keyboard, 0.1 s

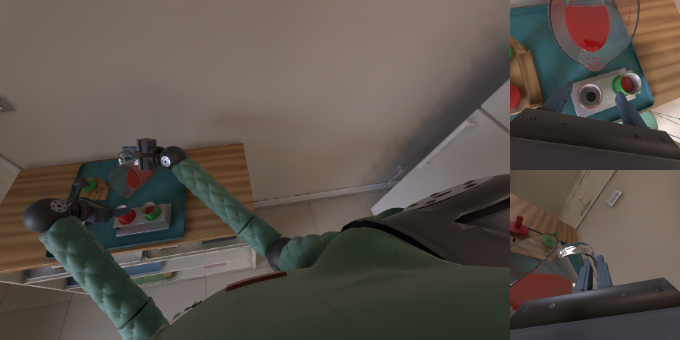R -479 602 512, -95 14 28, 7 -78 62, 9. L -490 682 322, 19 84 51, 94 0 -34, 78. Base. Camera 824, 0 82 58, 100 0 0

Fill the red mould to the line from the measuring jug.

R> x9
